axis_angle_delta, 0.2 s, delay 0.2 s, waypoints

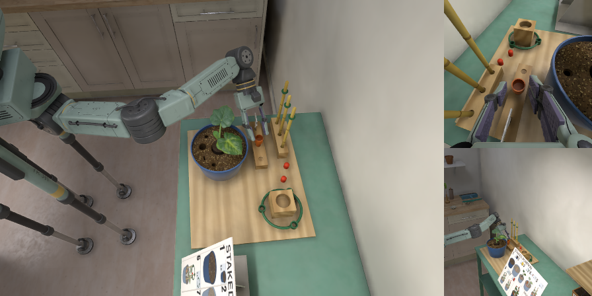R 852 -177 97, 8 -70 -71, -99 -12 0, 42. Base. Camera 637 -648 881, 9 49 -87, 97 -25 -4

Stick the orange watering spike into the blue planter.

position: 0.1 -0.8 -0.8; rotation: 0.08 -0.63 0.78 0.1
base: 0.0 0.0 0.0
